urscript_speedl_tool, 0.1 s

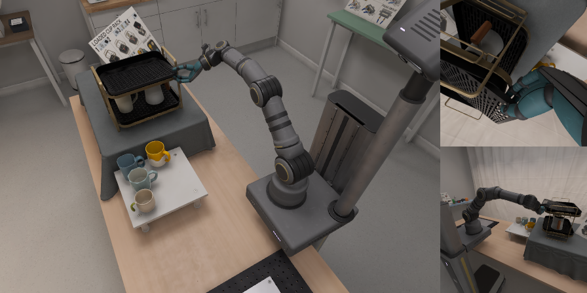R -192 640 988, -97 -19 -15, -15 96 -23, 8, tips 12 27 105, 18 47 105, 4 48 105. Base. Camera 1095, -1 74 67, 100 1 0

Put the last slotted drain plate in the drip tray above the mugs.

speedl(in_tool([0.000, 0.000, 0.000, 0.00, 0.00, 0.00]), a=5)
rq_move(216)
set_thumb([0.000, -0.023, 0.000])
set_index([0.002, 0.029, -0.001])
set_middle([0.001, 0.021, 0.000])
set_base([0.000, 0.000, 0.00])
